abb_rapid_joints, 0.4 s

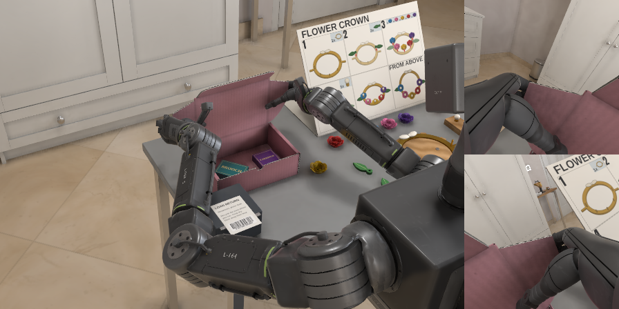R joints 45 10 -27 74 -2 -49 102, 754 -116 142, 67 58 -47, 66 -75 0, 81, tips 13 -11 103, 18 89 104, 3 89 105, -11 90 102, -23 88 86. L joints 55 25 -49 73 10 -44 118, 759 146 145, 65 -60 -47, -68 -73 0, 81, tips 13 11 103, 18 -87 105, 3 -89 106, -11 -90 102, -24 -88 86. Torso joints 598. Base. Camera -352 608 1007, 68 -37 -63, -47 -88 1
T_ROB_R: MoveAbsJ [45.2,10.3,-27.4,73.8,-1.9,-48.6,102.3], vmax, fine, tool0;
T_ROB_R: g_MoveTo 80.6;
T_ROB_R: Set_thumb [12.5,-10.6,103.2];
T_ROB_R: Set_index [17.5,88.7,103.9];
T_ROB_R: Set_middle [3.1,89.1,105.5];
T_ROB_R: Set_ring [-10.5,90.3,102.1];
T_ROB_R: Set_little [-23.4,88.0,85.7];
T_ROB_L: MoveAbsJ [54.6,25.1,-48.7,73.2,9.9,-44.2,117.6], vmax, fine, tool0;
T_ROB_L: g_MoveTo 80.6;
T_ROB_L: Set_thumb [12.9,10.7,103.2];
T_ROB_L: Set_index [17.6,-87.5,104.8];
T_ROB_L: Set_middle [3.5,-89.3,105.5];
T_ROB_L: Set_ring [-11.0,-90.0,102.3];
T_ROB_L: Set_little [-23.8,-87.6,85.9];
Set_torso [598.4];
Set_base [0.0,0.0,0.0];

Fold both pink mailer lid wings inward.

T_ROB_R: MoveAbsJ [45.0,7.3,-33.7,76.4,-17.5,-60.7,120.6], vmax, fine, tool0;
T_ROB_R: Set_thumb [12.5,-9.9,103.4];
T_ROB_R: Set_index [17.4,88.1,104.0];
T_ROB_R: Set_middle [3.1,89.2,105.5];
T_ROB_R: Set_ring [-10.4,89.7,102.2];
T_ROB_L: MoveAbsJ [51.3,19.3,-47.1,77.9,-6.4,-59.9,129.8], vmax, fine, tool0;
T_ROB_L: Set_thumb [12.9,10.1,103.5];
T_ROB_L: Set_index [17.6,-89.1,104.2];
T_ROB_L: Set_middle [3.5,-88.7,105.5];
T_ROB_L: Set_ring [-10.9,-90.5,102.5];
T_ROB_L: Set_little [-23.3,-87.0,86.3];
Set_base [0.0,-0.2,0.0];
